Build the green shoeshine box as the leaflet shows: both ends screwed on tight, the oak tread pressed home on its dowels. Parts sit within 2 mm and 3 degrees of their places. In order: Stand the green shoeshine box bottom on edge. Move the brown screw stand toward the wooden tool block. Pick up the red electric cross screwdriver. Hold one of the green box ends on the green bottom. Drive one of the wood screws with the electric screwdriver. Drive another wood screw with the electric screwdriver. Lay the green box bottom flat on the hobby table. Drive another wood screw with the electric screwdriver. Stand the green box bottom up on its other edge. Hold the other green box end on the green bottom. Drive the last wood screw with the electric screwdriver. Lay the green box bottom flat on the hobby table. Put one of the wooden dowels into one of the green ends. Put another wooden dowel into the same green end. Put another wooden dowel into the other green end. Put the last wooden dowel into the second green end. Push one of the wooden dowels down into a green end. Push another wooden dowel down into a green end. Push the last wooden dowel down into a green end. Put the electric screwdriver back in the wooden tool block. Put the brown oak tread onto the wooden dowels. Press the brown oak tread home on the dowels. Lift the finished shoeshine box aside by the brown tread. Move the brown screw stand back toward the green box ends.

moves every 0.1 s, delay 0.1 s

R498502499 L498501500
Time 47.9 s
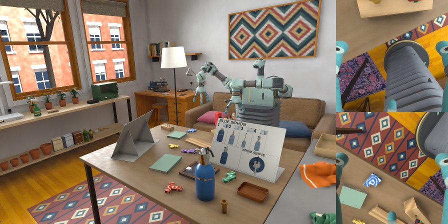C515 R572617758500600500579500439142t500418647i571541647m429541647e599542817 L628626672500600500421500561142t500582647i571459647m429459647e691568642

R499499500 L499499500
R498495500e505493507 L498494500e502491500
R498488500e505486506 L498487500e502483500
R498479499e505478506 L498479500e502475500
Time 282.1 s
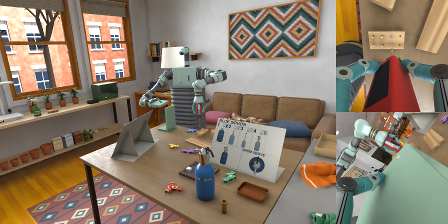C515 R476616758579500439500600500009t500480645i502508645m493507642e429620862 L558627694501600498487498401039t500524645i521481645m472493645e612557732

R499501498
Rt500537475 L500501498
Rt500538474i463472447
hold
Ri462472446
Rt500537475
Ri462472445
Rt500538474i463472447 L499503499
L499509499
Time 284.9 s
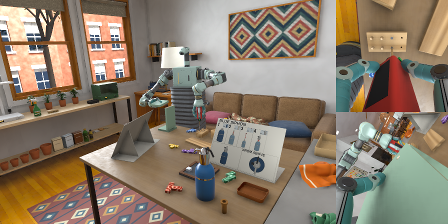C515 R476616758579499439500600500009t500480645i502508645m493507642e429620861 L558634694502600498487499401039t500524645i521481645m472494645e611561732

hold
hold
Rt500537475i462472445
hold
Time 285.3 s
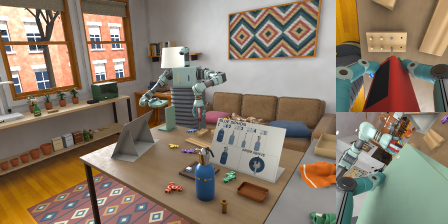C515 R476616758579499439500600500009t500480645i502508645m493507642e429620861 L558634694502600498487499401039t500524645i521481645m472494645e611561732

Rt500538474i463472447 L500503499
L500501498
L500499498
Rt500537475i462472444 L500496498
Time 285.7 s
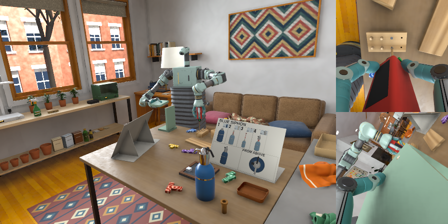C515 R476616758579500439500600500009t500480645i502508645m493507642e429620861 L558634694502600499487499401039t500524645i521481645m472494645e611561732

L499492498
Rt500538474i463472447 L499487499
L499485499
L499483499
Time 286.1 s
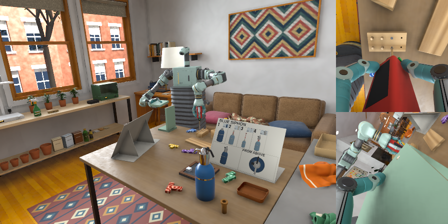C515 R476616757579500439500600500009t500480645i502508645m493507642e429620861 L558631694502600499487499401039t500524645i521481645m472494645e612559732

Rt500537475i462472444 L499483499
L499483499
Rt500538474i463472447 L499486498
L499489498
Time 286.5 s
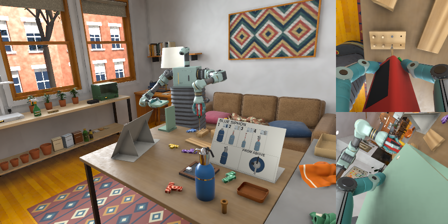C515 R476616757579500439500600500009t500480645i502508645m493507642e429620861 L558626694502600499487499401039t500524645i521481645m472494645e612556732

hold
Rt500537475i462472444
hold
Rt500538474i463472447
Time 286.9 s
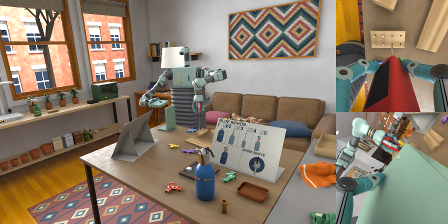C515 R476616757579500439500600500009t500480645i502508645m493507642e429620861 L558624694502600499487499401039t500524645i521481645m472494645e612555732

L499500498
hold
Rt500537475i462472444 L499496498
L498491499
Rt500538474i463472447 L492481505
L483472515
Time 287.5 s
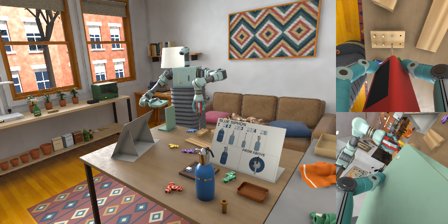C515 R476616757579500439500600500009t500480645i502508645m493507642e429620861 L558622694502600499487499401039t500524645i521481645m472494645e612554732

L473466526
Rt500537476i462472444 L465462534
L461462538
Rt500538473i463472447 L460461540500500500500
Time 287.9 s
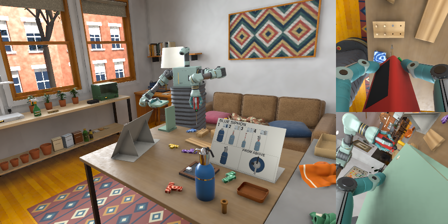C515 R476616757579500439500600500009t500480645i502508645m493507642e429620861 L550611703502600498487499401039t500524645i521481645m472494645e609547732

L460461540
L460461541
Rt500537475i462472444 L460461541
L459461541t499463475i458530460
